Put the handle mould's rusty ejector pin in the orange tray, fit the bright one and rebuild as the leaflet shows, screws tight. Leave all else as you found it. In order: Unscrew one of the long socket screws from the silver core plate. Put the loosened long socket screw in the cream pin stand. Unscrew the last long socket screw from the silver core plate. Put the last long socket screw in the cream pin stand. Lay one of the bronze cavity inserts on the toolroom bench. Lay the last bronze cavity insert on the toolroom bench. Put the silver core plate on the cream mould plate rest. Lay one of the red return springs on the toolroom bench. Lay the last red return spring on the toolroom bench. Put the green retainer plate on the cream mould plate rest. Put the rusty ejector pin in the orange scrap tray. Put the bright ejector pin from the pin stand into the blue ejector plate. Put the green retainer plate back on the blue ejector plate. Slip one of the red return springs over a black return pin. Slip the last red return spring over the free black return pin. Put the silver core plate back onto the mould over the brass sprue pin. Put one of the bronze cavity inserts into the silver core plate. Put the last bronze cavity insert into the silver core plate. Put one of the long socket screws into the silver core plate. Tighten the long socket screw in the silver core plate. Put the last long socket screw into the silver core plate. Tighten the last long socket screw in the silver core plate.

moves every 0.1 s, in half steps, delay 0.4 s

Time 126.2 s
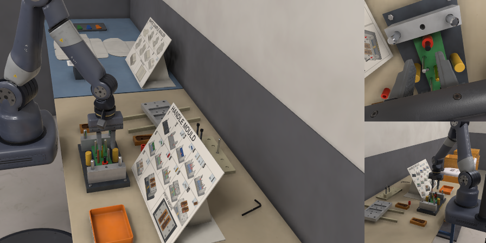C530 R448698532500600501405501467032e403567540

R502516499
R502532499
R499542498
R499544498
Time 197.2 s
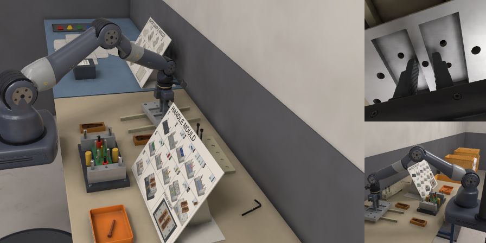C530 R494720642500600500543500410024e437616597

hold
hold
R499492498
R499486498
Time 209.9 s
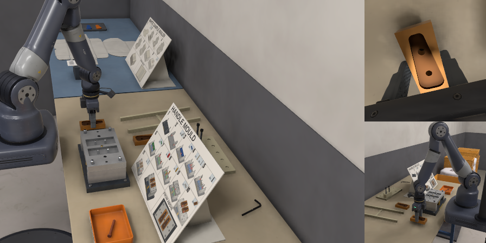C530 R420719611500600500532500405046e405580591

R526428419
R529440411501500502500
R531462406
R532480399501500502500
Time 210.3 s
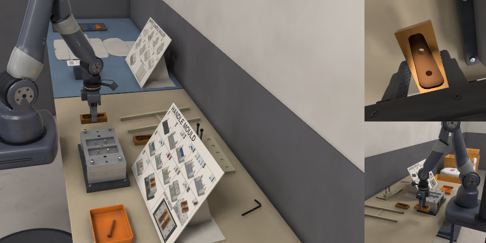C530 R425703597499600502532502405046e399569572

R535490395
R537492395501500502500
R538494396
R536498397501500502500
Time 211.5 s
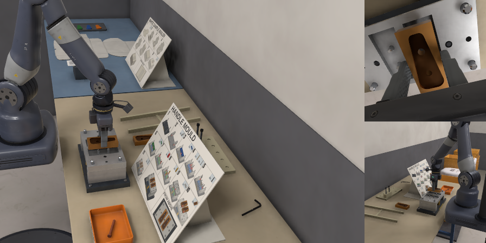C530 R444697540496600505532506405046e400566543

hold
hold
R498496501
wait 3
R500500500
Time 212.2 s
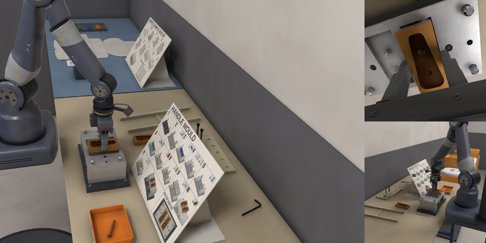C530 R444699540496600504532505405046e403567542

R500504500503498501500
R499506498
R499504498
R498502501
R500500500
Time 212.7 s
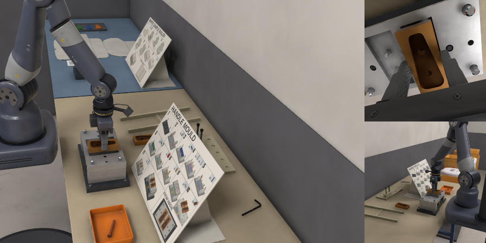C530 R444700540495600505532506406046e404567542

R501498497
R503496497
R502498499497500497500
R500500500495500493500
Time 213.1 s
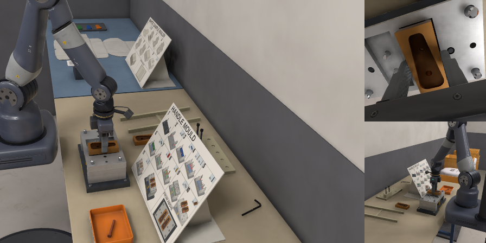C530 R444701540495600505533507406046e406568542

R500500500495500493500
R500500500495500493500
hold
hold
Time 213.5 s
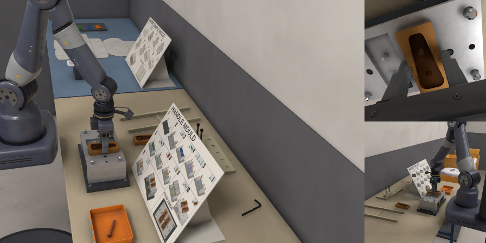C530 R444702540497600503533504406046e406568542

R500496500
hold
hold
R498500501
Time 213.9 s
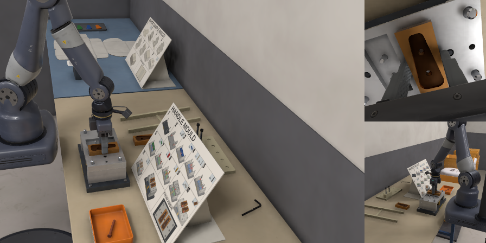C530 R444702540500600501532501405046e406568543

R498504501497500499500
R497506499
R497504499
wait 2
R500502500500500500514
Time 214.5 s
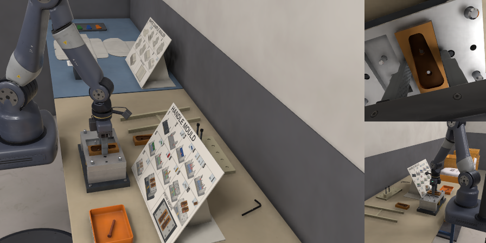C530 R444704540501600500533499405046e407568543

R500502500500500500507
hold
R499500498
hold
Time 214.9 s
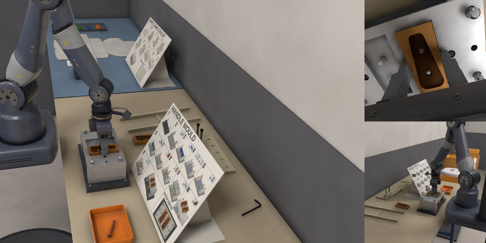C530 R444704540500600500533500405047e408569543

hold
hold
hold
R500488500
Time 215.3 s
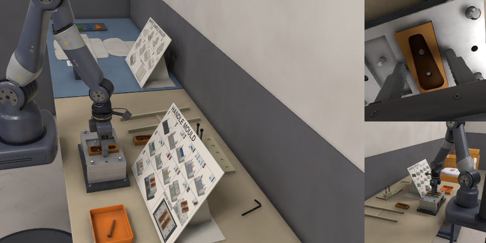C530 R444705540500600500533500405056e408569543

R498468501
R505460511
R518464531
R535474555
R547486573
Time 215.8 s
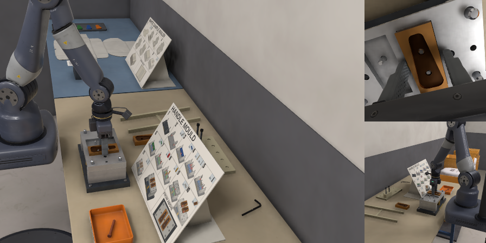C530 R444703540500600500532500405053e407568543

R554498584
R556504589
R555512587
R554524584
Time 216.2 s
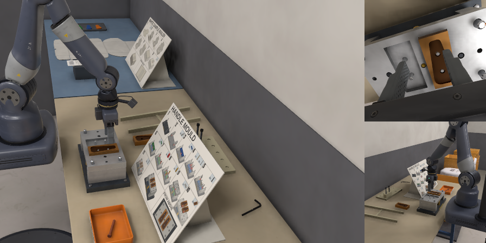C530 R450696549501600500533499405053e402566546

R553536582
R549544579
R549548577
R548546575
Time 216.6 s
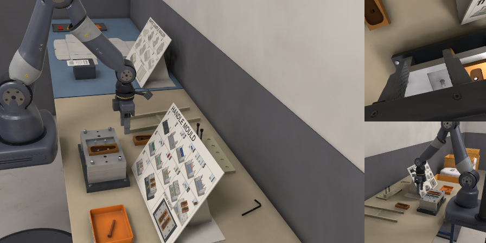C530 R462698569500600499532499405053e410570555

R540540563
R529530546
R516516526
R506504508
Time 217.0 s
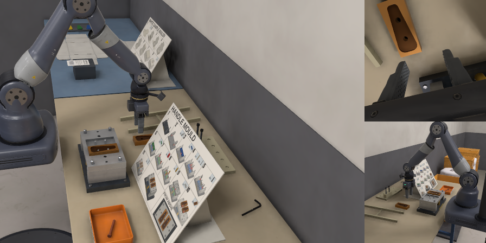C530 R473707586500600499533499405053e423580566

R500500500
hold
hold
hold
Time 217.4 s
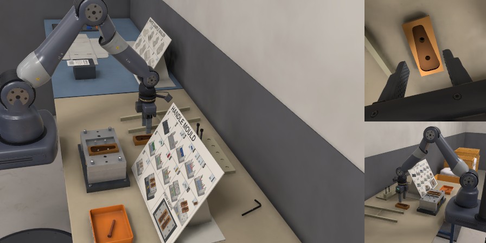C530 R478713595500600500533500405053e430588573

hold
R498498496
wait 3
R499516498
R499534498
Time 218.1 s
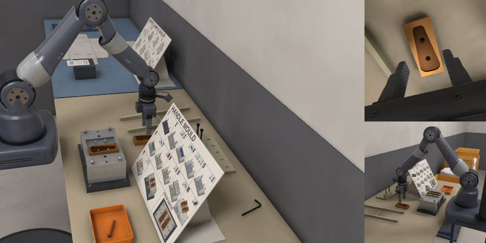C530 R478713595500600500533500405053e430588573

R499546498
R500546500
R500534500
R499518498
R499506498
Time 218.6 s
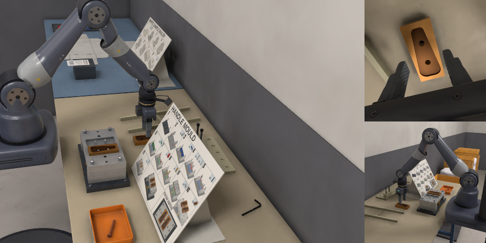C530 R478718595500600500533500405053e432590574

R499500498
R497498499500500500460
R497498499500500500460
R499498498500500500460
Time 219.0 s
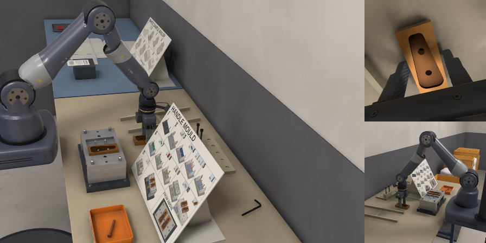C530 R478725595500600500533500405053e436595575

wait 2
R499500498502500499460
R499498498502500499490
R499494498500500500490
R499488498500500500490
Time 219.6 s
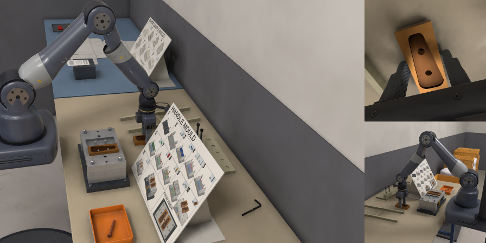C530 R478725595500600500532500405046e436595575

R500484500
R497482499
R497486499
R499488498
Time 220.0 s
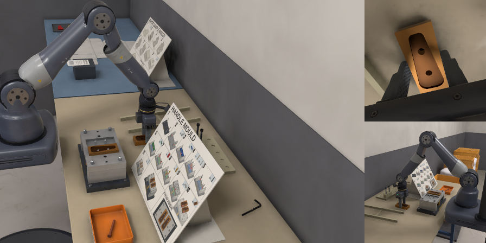C530 R478725595500600500533500405046e436595575

hold
hold
R493472494
R485448487
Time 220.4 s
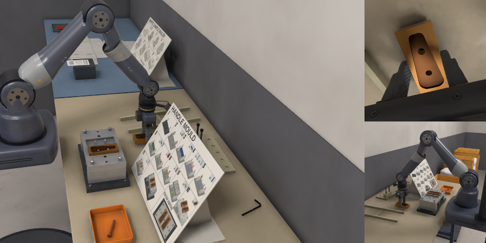C530 R478723595500600500532500405046e435593575

R476426475502500499500
R466414467503500501500
R460408458
R456412454501500502500
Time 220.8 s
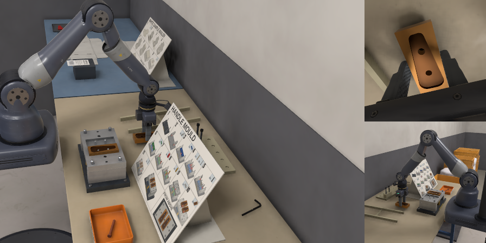C530 R478719595500600500532500405046e432589573

R446428445502500504500
R435448436
R430470428501500502500
R426486425502500504500
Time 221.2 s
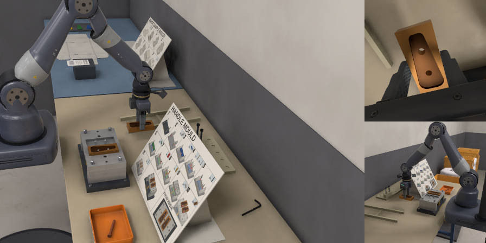C530 R470701587500600501532501405046e418576564

R423494424502500504500
R426498425502500504500
R434506433
R445514443501500502500
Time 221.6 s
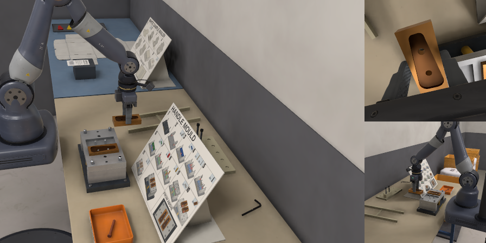C530 R459692575498600502532503405046e407569557

R466524467
R488528488
R499518498
hold
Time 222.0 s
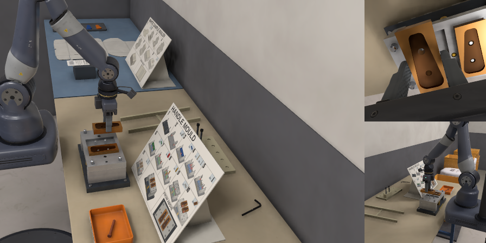C530 R441693558496600504532505406046e396564549

hold
hold
R502500499502500499500
R502504499
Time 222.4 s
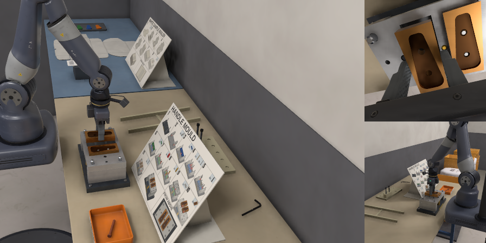C530 R439698555495600504532505406046e400566549

R499506498
R497504499
R500502500
R502500499
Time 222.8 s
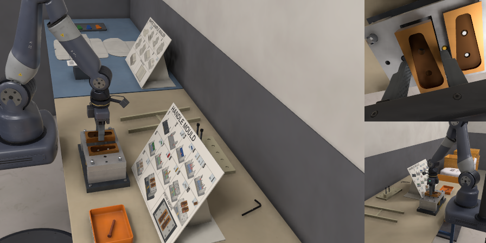C530 R439699555496600505532506406046e401566549

hold
R503498497
R503498497499500498500
R502498499496500495500
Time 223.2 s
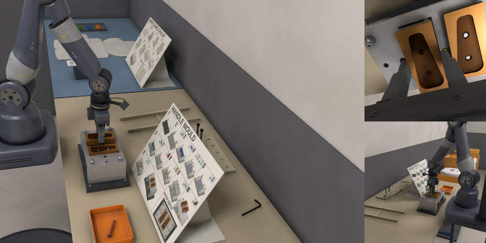C530 R439701555496600505532506406046e403567549

R500500500494500492500
R500502500494500492500
hold
hold
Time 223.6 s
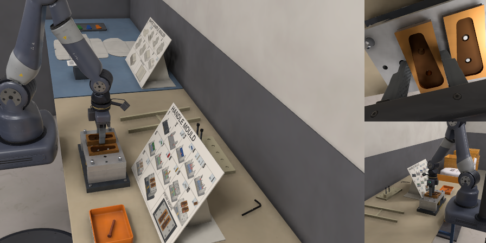C530 R439701555496600505533506406046e404567549

hold
R499500498
R497504499498500501500
R497504499
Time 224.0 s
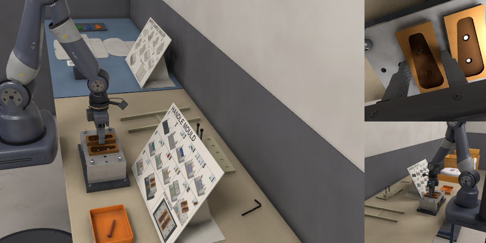C530 R439702555500600501533500406046e403567550

R497504499
hold
hold
hold
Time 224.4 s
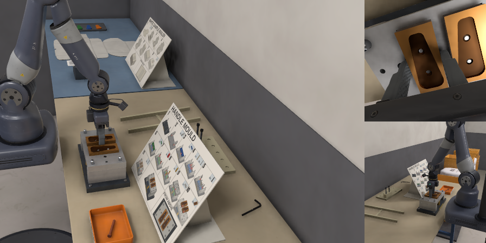C530 R439704555500600500533500406046e404567550

R500502500500500500514
R500502500500500500507
hold
hold
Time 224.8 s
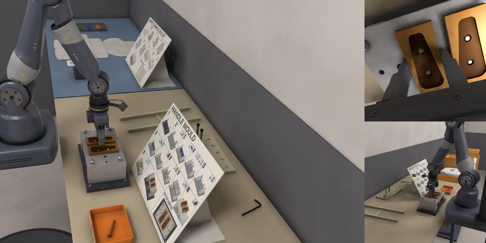C530 R439704555500600500533500406046e405568550

R499488498
R497468499
R499458513500498500469
R503462542500492500500
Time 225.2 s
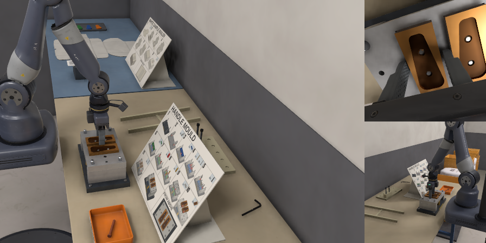C530 R439704555500600500533500406053e406568550

R514476568500486500500
R527490587500480500500
R544498581500474500500
R568500560502468499500
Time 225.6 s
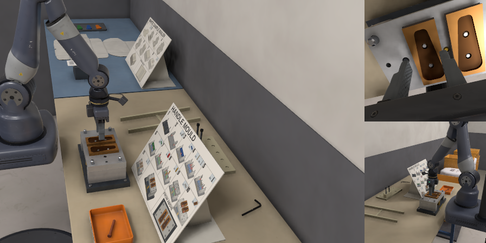C530 R439698557500600500534500406039e399565550

R583502540503464501500
R588502532501464502500
R591502528500464500500
R589500525502462499500
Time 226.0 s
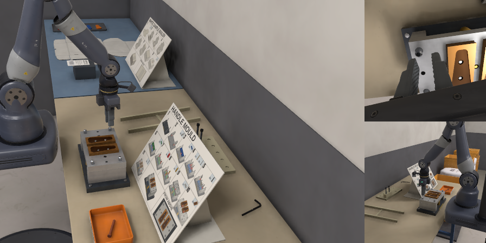C530 R449696576501600499552499415022e403567558

R587500525502462499500
R587500525501464497500
R588500527499464498500
R587500525500464500500
